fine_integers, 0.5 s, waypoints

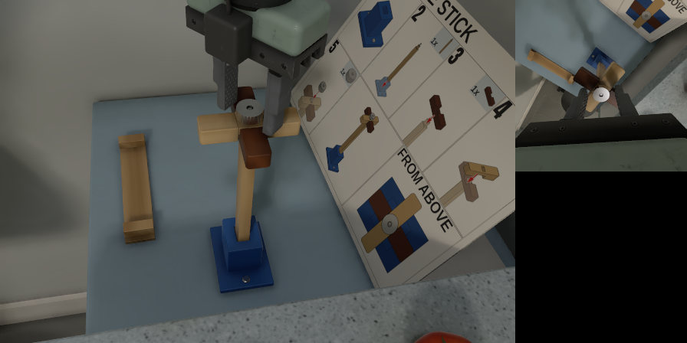R 601 134 265, 0 0 -100, 65 -76 0, 45. Camera 517 -213 574, 18 64 -75, 98 -21 6
60134,13425,26547,-29427,-10952,-49,4451

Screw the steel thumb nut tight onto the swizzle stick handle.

60129,13442,26560,-29427,-10964,-49,14
